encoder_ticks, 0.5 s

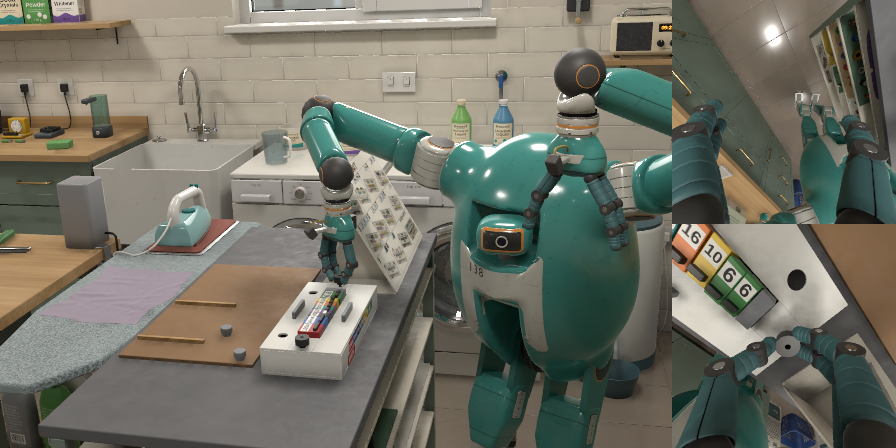R joints 97 104 -91 142 97 -75 156, 274 -322 976, 0 -2 -100, -17 -98 2, 17, tips 0 -15 145, 12 17 146, -12 20 146. L joints 118 81 -73 92 -63 113 -46, 409 305 1241, 0 0 -100, 0 -100 0, 126, tips 0 75 145, 12 -74 147, -12 -74 147. Torso joints 481. Base. Camera 1508 882 1647, -68 -67 -30, -69 72 -5
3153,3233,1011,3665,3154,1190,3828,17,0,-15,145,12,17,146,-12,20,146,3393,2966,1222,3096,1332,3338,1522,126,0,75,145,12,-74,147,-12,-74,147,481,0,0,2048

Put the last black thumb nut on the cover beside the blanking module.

3147,3232,1010,3666,3147,1195,3829,2,0,-3,140,12,6,142,-12,8,142,3393,2965,1222,3096,1332,3338,1522,126,0,75,145,12,-74,147,-12,-74,147,481,0,0,2048
